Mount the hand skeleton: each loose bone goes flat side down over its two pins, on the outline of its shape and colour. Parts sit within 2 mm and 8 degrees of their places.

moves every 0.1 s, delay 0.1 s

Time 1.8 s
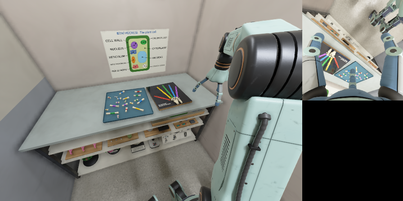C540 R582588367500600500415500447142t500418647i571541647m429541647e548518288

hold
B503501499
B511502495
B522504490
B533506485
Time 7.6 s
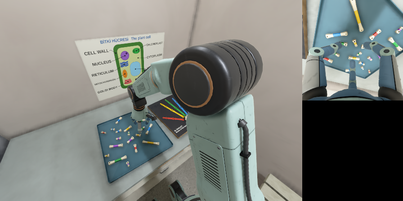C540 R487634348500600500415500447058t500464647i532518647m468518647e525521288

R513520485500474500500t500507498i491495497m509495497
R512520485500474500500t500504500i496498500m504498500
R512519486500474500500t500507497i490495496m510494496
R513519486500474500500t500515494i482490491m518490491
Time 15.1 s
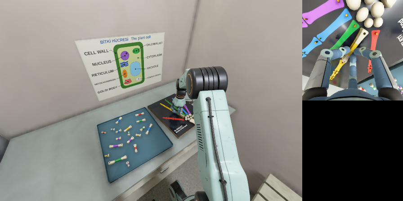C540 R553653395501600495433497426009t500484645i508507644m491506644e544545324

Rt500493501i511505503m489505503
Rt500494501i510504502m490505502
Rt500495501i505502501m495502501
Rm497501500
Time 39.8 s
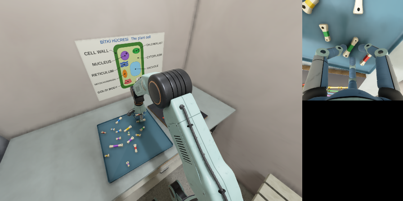C540 R481655381500600500468500595035t500475646i522513647m478512647e513545315

R500510500500500500500
R500506500
R500503500
hold
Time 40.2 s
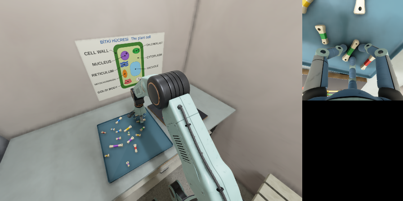C540 R481658381500600500468500595035t500475646i522513647m478512647e513546316

hold
Rt500511500i490494500m510494500
R500500500
Ri492496500m508496500
Rt500503499i495497498m505498498
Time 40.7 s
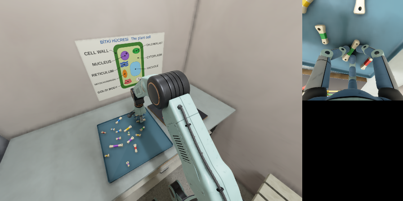C540 R481658381500600500468500595018t500483647i515509647m485508647e513546316

Rt500504497i494496496m506497496
R500500500
R500497500t500506498i494496497m506496497
R500493500
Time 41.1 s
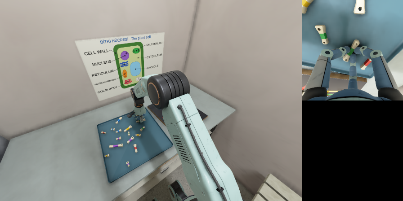C540 R481658381500600500468500595012t500484646i511507645m490507644e513546316

R500489500
R500488500m502497499
R500492500
hold
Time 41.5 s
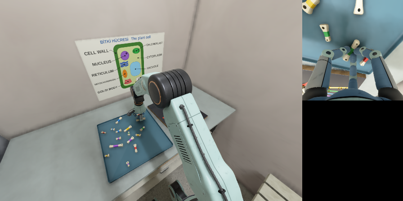C540 R481654381500600500468500595009t500485646i509507644m492507644e514544315

R500500500
hold
R501498500
R506489503500503500500
R513480507500507500500i499496499m501496499
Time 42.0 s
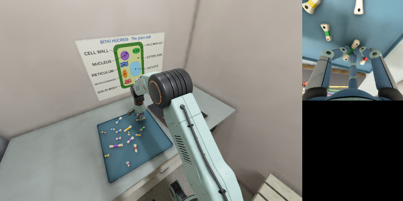C540 R482651381500600500469500595009t500485646i509507644m492507644e515543314

R525478514501514500500
R537483520501520500500
R547489526500525500500
R552494529501528500500
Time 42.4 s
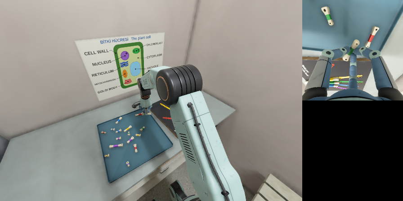C540 R495644388500600501492499600009t500484647i509507644m492507644e519541314

R554497530501528500500
R554500529501529499500
R554502529501529499500
R555504531501529499500
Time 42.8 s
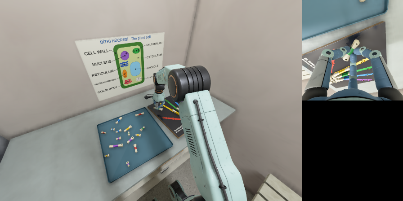C540 R521643402501600502540498591009t500484647i509507644m492507644e531545322

R554505530501529499500
R551506528501527499500
R544506524501523499500
R533507518501518499500
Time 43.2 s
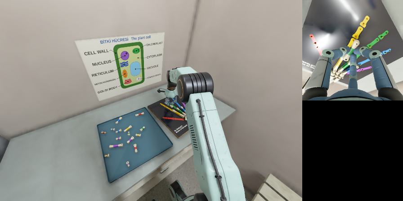C540 R542645413502600502571497571009t500484647i509507644m492507644e538552329

R522507512501512499500
R514507508501507499500
R506505504
R501503501t500506497i500496499m500496499
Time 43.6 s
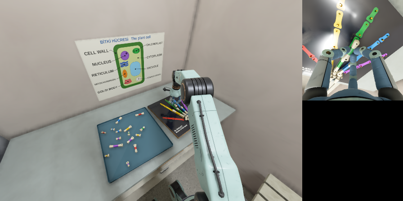C540 R551648418503600502581496558009t500484647i509507644m492507644e544559334

R499501500500500500500
hold
R500501500
hold
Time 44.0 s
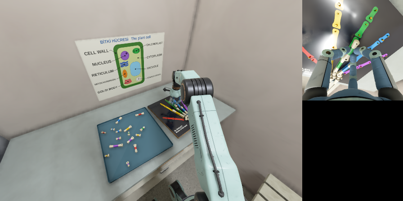C540 R550649418503600502581496558009t500484646i509506645m492507644e544560334

hold
hold
R500501500501501498500
R500504500501501497500
R499506500
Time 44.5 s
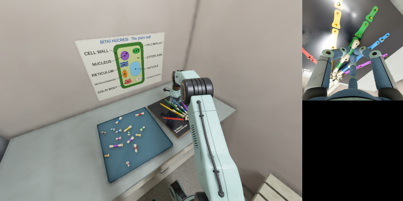C540 R551649418504600503582495558009t500484646i509506645m492507644e543560334

R500507500
R500506500
R500505500
R500505500
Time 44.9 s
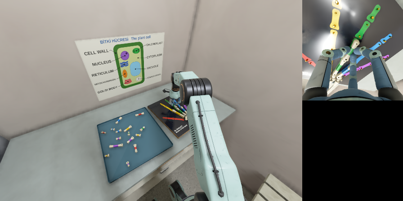C540 R550652418506600503582493557009t500484646i509506645m492507644e543561334

R500504500
R500503500
hold
hold
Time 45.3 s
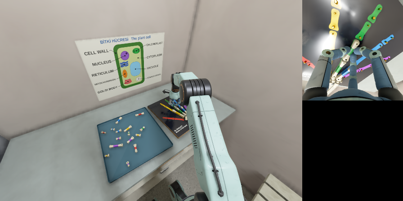C540 R550653418506600503582493557009t500484647i509507645m492507645e543561335

R500501500t500503499i500498500m500498500
R500500500t500500501i499500500m501500500
R501500500t500498500i502501500m498501500
R501500500t500496500i504502500m496502500
R501500501t500492499i509504500m490504500
R501499501t500491500i509504502m490504502
R501497500t500496500i507503502m492503502
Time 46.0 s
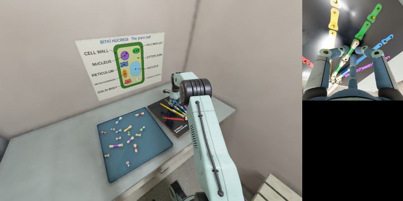C540 R551653418506600503582494557021t500478646i514509645m486510645e543561335

R500494500i504502501
R500490500i503501500
R501486500500501500500m498501500
R505487497500502500500
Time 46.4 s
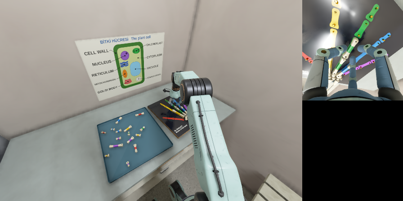C540 R551650418506600503582493557031t500476646i520512646m481512646e543560334

R511491493500504501500m499500500
R522494487499507502500
R531495482498510503500
R531498481498510503500
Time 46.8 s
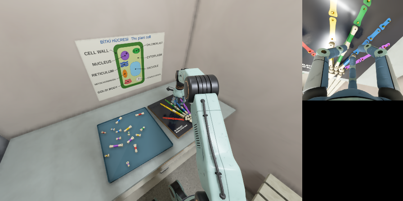C540 R560646413503600501587496548032t500476646i521512646m479512646e547554331

R528500483499509503500
R520501488499507502500
R512501493499504501500
R505502497
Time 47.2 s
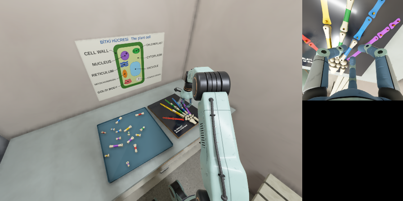C540 R569646407500600500592500539032t500476646i521512646m479512646e552551328

R502502499500501500500
R500502500
hold
hold
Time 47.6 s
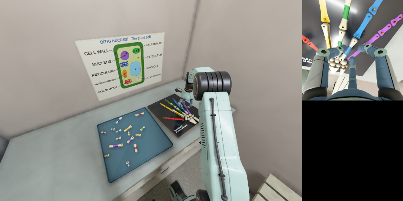C540 R569647407500600500592500538032t500476646i521512646m479512646e552551328

R500500500
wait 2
R500501500498502499500t500498500i502501500m498501500
R500503500495504498500
R500506501494505498500
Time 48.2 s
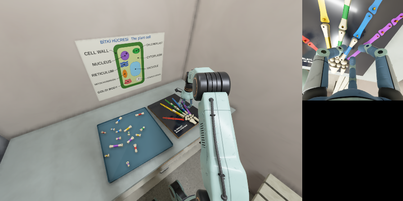C540 R569647407501600496594500535035t500474646i522513646m478513646e552553330

R500508501495505498500
R500510500
R500511500
R500509500
